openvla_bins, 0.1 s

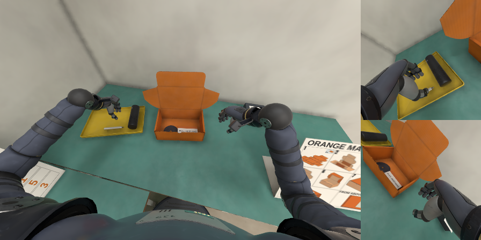R 201 23 537, -3 57 82, -32 -78 53, 44, tips 15 17 125, 21 76 126, 4 77 125, -12 77 122, -27 79 109. L -337 -33 641, 2 63 78, 8 77 -63, 37, tips 15 -21 124, 21 -73 125, 4 -73 125, -13 -74 121, -27 -75 109. Base. Head 5 52. Camera 630, 0 -62 -78

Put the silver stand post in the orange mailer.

128 128 128 128 128 128 118 128 128 128 128 128 128 128 128 128 128 128 128 128 128 128 110 128 130 128 125 128 99 128 128 128 128 128 128 128 128 128 128 128 128 128 128 128 128 128 128 128 128
